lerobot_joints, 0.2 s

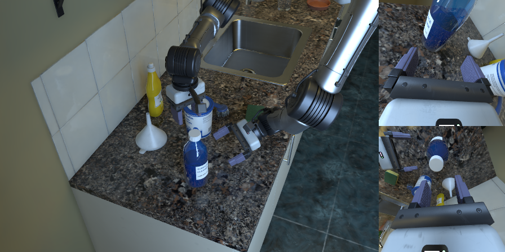R joints 47 -13 -58 58 33 -95 130, 511 138 276, 0 0 -100, 96 27 0, 52. L joints 41 22 -124 83 -34 -84 -28, 390 132 90, 92 1 -38, 13 -95 29, 94. Torso joints 731. Base. Camera 736 941 980, -20 -71 -67, -95 31 -4
{"right_j1.pos": 47.0, "right_j2.pos": -13.4, "right_j3.pos": -58.0, "right_j4.pos": 58.0, "right_j5.pos": 32.6, "right_j6.pos": -95.3, "right_j7.pos": 129.8, "right_grip.pos": 56, "left_j1.pos": 40.8, "left_j2.pos": 21.8, "left_j3.pos": -124.4, "left_j4.pos": 83.2, "left_j5.pos": -34.0, "left_j6.pos": -83.6, "left_j7.pos": -27.7, "left_grip.pos": 100, "t1.pos": 730.6, "forward.pos": 0.0, "left.pos": 0.0, "turn_left.pos": 0.0}

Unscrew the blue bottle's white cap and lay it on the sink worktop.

{"right_j1.pos": 46.2, "right_j2.pos": -14.4, "right_j3.pos": -57.6, "right_j4.pos": 58.5, "right_j5.pos": 31.3, "right_j6.pos": -96.1, "right_j7.pos": 134.9, "right_grip.pos": 56, "left_j1.pos": 39.1, "left_j2.pos": 21.5, "left_j3.pos": -124.4, "left_j4.pos": 79.2, "left_j5.pos": -37.5, "left_j6.pos": -83.8, "left_j7.pos": -33.2, "left_grip.pos": 100, "t1.pos": 730.4, "forward.pos": 0.0, "left.pos": 0.1, "turn_left.pos": 0.0}
